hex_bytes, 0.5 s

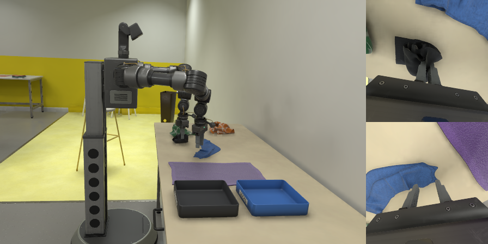R 117 492 1624, 3 100 5, -46 6 -88, 42. L 17 518 1865, 0 100 2, 31 2 -95, 7. Base. Camera 1385, 1 22 98, 100 -5 0

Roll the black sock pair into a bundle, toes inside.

8008008008008008009DC7E667D70C53581F796F4B800800800
